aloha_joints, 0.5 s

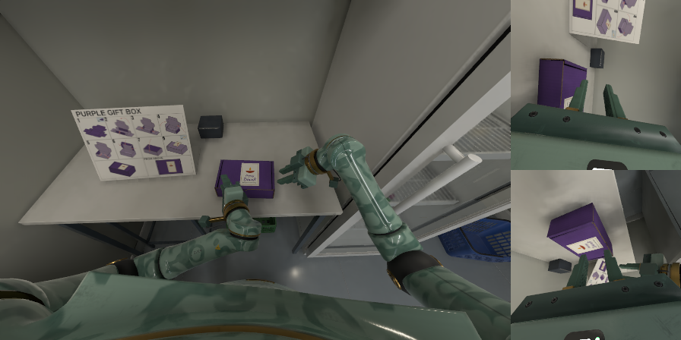R joints 28 17 -28 107 85 -106 -8, 447 -54 1036, 19 59 -79, -98 16 -11, 30. L joints 16 17 -64 111 -15 -121 17, 416 139 1020, 85 45 -27, 35 -10 93, 30. Torso joints 462. Base. Head 5 52. Camera 106 7 1493, 62 6 -78, 9 -100 0
[0.271, 0.294, -1.109, 1.939, -0.257, -2.105, 0.304, 0.27, 0.486, 0.300, -0.493, 1.868, 1.480, -1.845, -0.136, 0.27, 0.462, 0.000, 0.000, 0.000, 0.089, 0.901]

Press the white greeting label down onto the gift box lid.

done
